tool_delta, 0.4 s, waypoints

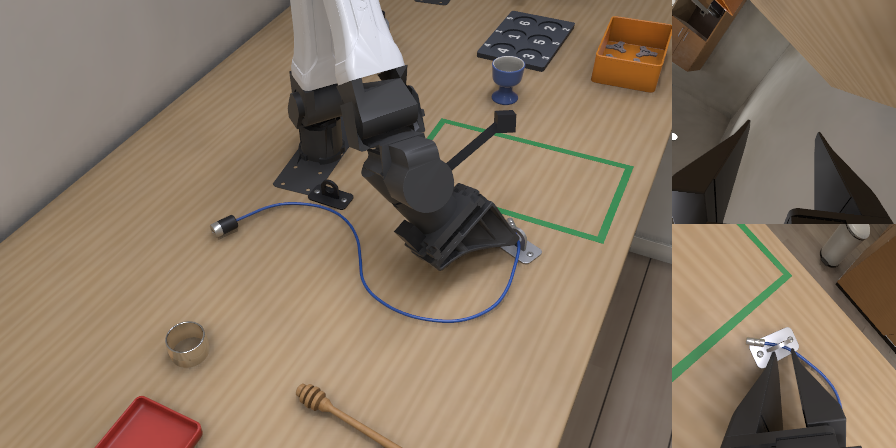R 170 615 623, 63 76 -14, 35 -44 -83, 18. L 449 524 1273, 90 18 -40, 27 48 83, 75. Camera 644, -4 68 73, 100 6 0

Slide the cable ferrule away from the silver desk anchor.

R509504486506486480500 L500500500
